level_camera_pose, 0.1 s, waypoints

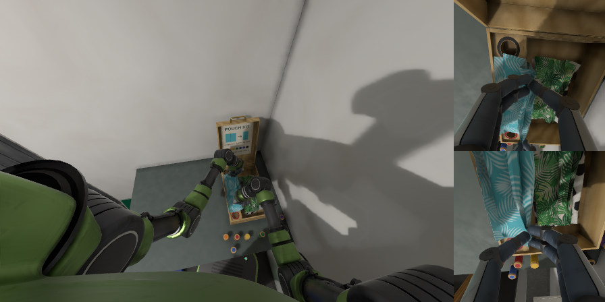R 83 886 267, 0 100 0, 99 0 16, 0, tips 0 -8 145, 12 6 145, -12 6 145. L 52 886 448, 0 100 0, 99 0 17, 0, tips 0 8 144, 12 -5 144, -12 -6 145. Base. Camera 1016, 0 82 58, 100 0 0
R521721317500600500599500516000t500500500i500500500m500500500 L513721362500600500599500517000t500500500i500500500m500500500 B500500500

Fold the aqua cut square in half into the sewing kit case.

R525725318499600500598501517001t500502499i500498499m500498499 L517725363500600500599500517000t500498499i500501499m500502499
